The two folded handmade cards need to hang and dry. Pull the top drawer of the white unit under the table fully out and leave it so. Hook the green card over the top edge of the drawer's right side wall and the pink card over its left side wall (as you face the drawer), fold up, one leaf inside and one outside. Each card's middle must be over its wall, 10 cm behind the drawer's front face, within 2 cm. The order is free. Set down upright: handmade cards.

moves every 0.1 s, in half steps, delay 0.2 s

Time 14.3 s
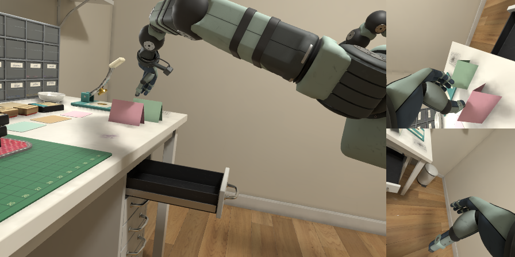C512 R615508516499600499443500582081t513490603i518589604m503590605r489590602e693456478 L459527485462592511479503402042t513488604i518433605m503433605r489433602e501478395

L497498497499500502500
hold
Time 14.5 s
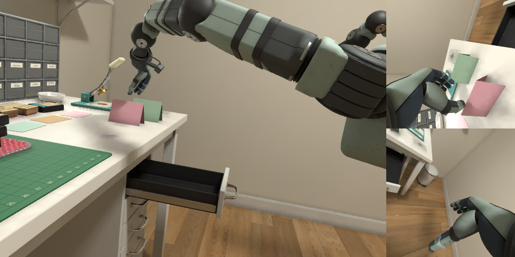C512 R615508516499600499443500582081t513490603i518589604m503590605r489590602e693456478 L455527486461592510476500403042t513488604i518433605m503433605r489433602e503478401

hold
L502508494502498501500t500496500i500503500m500504500r500504500
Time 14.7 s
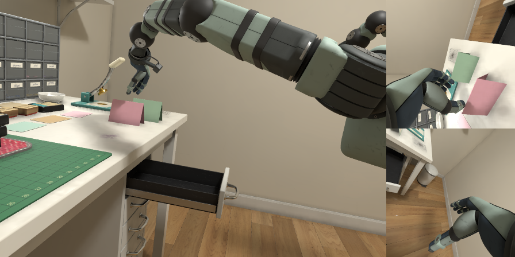C512 R615508516499600499443500582081t513490603i518589604m503590605r489590602e693456478 L454527486461591509476500403042t513488604i518433605m503433605r489433602e503478402

L500522487502494501500t500495500i500505500m500505500r500505500
L499538483500494500500t500495500m500505500r500505500
